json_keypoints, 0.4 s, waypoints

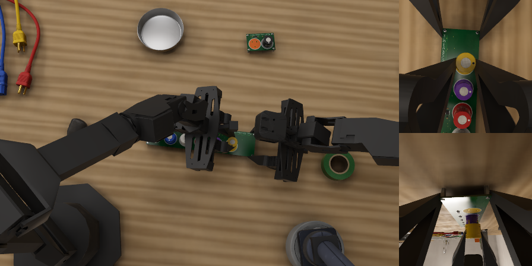R 211 90 18, 14 63 -76, -98 21 -1, 49. L 215 143 48, -11 -49 -87, -98 21 1, 18. Camera 41 215 849, 24 -2 -97, -9 -100 0
{"right": {"points": [193.2, 15.1, 109.4, 244.3, 83.1, 18.0, 176.9, 97.9, 17.4]}, "left": {"points": [228.1, 201.2, 151.9, 195.9, 146.9, 48.1, 233.5, 138.9, 47.7]}}

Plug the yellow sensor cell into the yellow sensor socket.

{"right": {"points": [193.1, 15.0, 109.4, 239.3, 84.1, 18.0, 181.7, 96.7, 17.4]}, "left": {"points": [228.1, 200.5, 148.4, 200.7, 145.4, 44.4, 228.6, 139.5, 44.1]}}
